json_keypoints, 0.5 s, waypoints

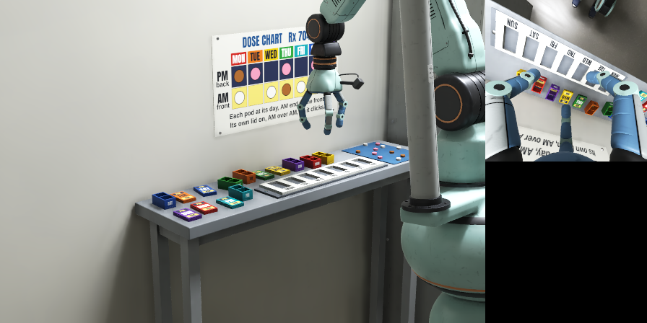R 410 -28 993, 0 0 -100, 7 100 0, 78, tips 0 -53 147, 38 22 147, -38 22 147. Base. Camera -861 1261 1416, 75 -60 -28, -63 -78 -2
{"arm": {"points": [409.8, -28.2, 1113.2, 406.3, -76.8, 993.1, 412.9, 20.9, 993.3], "thumb": [0.0, -53.1, 146.7], "index": [38.2, 21.8, 146.8], "middle": [-37.9, 21.8, 146.8]}, "base": [0.0, 0.0, 0.000]}

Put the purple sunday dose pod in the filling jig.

{"arm": {"points": [414.0, -23.9, 1102.3, 412.3, -58.3, 982.5, 417.1, 9.3, 982.2], "thumb": [0.0, -33.3, 146.8], "index": [26.0, 14.8, 146.9], "middle": [-26.0, 14.8, 146.9]}, "base": [-0.1, -0.1, 0.000]}
